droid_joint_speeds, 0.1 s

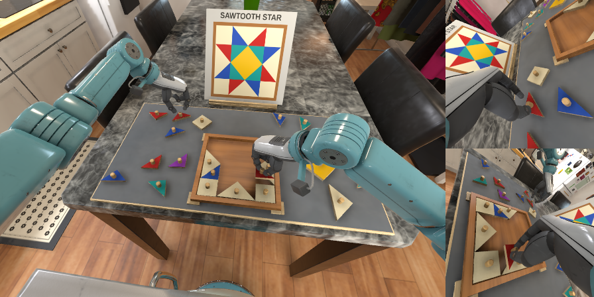R joints 45 32 -52 122 45 -77 17, 415 -56 982, 2 2 -100, 64 77 3, 0, tips 15 35 124, 16 57 125, 7 45 63. L joints 68 21 -37 41 73 -74 -57, 636 226 966, 0 0 -100, -50 87 0, 11, tips 15 -29 124, 15 -65 125, 6 -44 74. Torso joints 367. Base. Camera 124 10 1417, 62 8 -78, 13 -99 0

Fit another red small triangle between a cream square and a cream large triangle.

[-0.12, 0.01, -0.06, -0.08, -0.11, 0.16, -0.06, 0.99, 0.000, 0.000, 0.000, 0.000, 0.000, 0.000, 0.000, 0.000, 0.000, -0.06, -0.02, 0.01, -0.02, -0.01, 0.06, -0.04, 0.89, 0.000, 0.000, 0.000, 0.000, 0.000, 0.000, 0.000, 0.000, 0.000, 0.000, 0.000, 0.000, 0.00]
